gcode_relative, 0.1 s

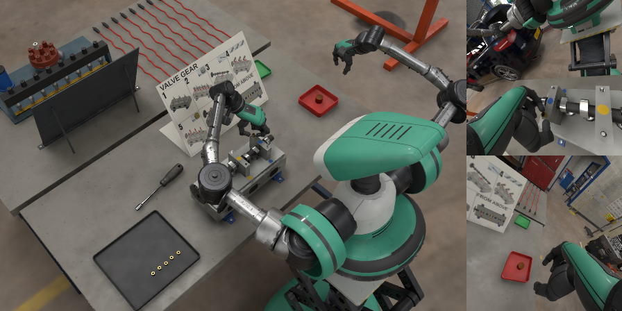R 473 -399 250, 0 0 -100, 97 -25 0, 23, tips 15 21 125, 15 73 125, 6 44 74, -10 40 66, -21 39 59. L 496 -6 155, 0 1 -100, 71 71 1, 9, tips 18 -29 107, 18 -63 107, 7 -44 66, -10 -42 58, -22 -41 53. Base. Camera -263 698 1404, 47 -38 -80, -65 -76 -2

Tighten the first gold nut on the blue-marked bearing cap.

T1 G91 G1 X0.0 Y0.0 Z0.0 A0.0 B0.0 C0.0 S22.6
T2 G91 G1 X0.6 Y0.5 Z0.2 A0.0 B0.0 C11.9 S8.0
T2 M100 (middle) 0.0 0.0 2.1
T2 M100 (ring) 0.0 0.5 2.2
T2 M100 (little) 0.4 0.0 1.4
